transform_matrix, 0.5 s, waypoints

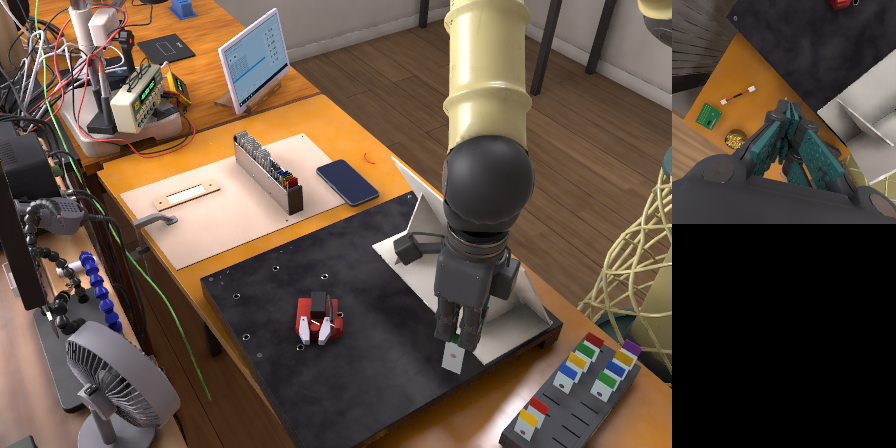R 748 -87 222, 0 1 -100, -92 -39 0, 0. Base. Camera 1157 195 824, -46 -59 -67, -78 62 -1
matrix: 0.388 -0.922 -0.001 0.748 -0.922 -0.388 0.007 -0.087 -0.007 -0.001 -1.000 0.222; gripper: 0.000
base: 0.000 0.000 0.000

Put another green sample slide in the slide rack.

matrix: 0.740 -0.673 -0.005 0.725 -0.673 -0.740 -0.001 -0.271 -0.003 0.004 -1.000 0.224
